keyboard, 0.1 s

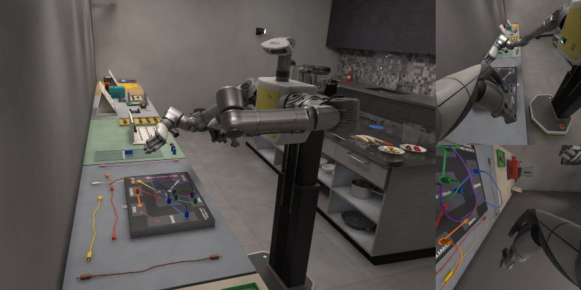R -305 508 1387, -74 59 -32, 36 -5 -93, 18, tips 16 27 122, 17 76 124, 7 47 80, -11 43 71. L 54 354 1074, 34 89 29, 64 1 -77, 15, tips 16 -29 122, 18 -73 123, 7 -47 80, -11 -43 71. Base. Camera 759, 1 32 95, 100 -4 0

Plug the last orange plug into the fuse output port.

R> a1 f1 w1 L> a2 w2 x1 B 12 -18 2.6
